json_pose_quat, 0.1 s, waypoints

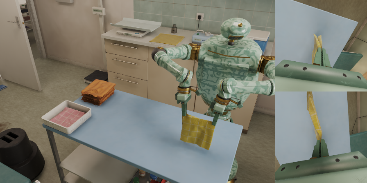R 576 -104 211, 19 16 -97, 98 2 20, 3. L 576 59 208, 17 -11 -98, 98 1 17, 2. Base. Camera 1611 196 1001, -74 -42 -52, -49 87 -2
{"right": {"position": [0.576, -0.104, 0.211], "rotation": [0.014, 0.689, 0.713, 0.125], "gripper": 0.003}, "left": {"position": [0.576, 0.059, 0.208], "rotation": [0.099, 0.704, 0.703, 0.024], "gripper": 0.002}, "base": [0.000, 0.000, 0.000]}

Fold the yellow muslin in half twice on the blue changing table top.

{"right": {"rotation": [0.014, 0.689, 0.714, 0.124], "gripper": 0.000}, "left": {"gripper": 0.000}}
